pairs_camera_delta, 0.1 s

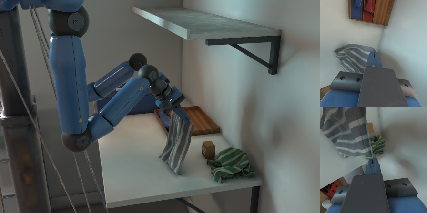R 96 43 1253, 61 68 40, 76 -65 -6, 2. L 47 -31 1454, 62 68 40, 76 -65 -6, 2. Base. Camera 709, -1 -94 -35

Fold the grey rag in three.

R: position x=+1 y=-16 z=-5 rotation rx=+0.6 ry=+1.3 rz=-3.5 grip=-2 | L: position x=+0 y=-18 z=-2 rotation rx=+0.8 ry=+0.6 rz=-3.0 grip=-2 | base forward=+0 left=+0 turn_left=+0.0
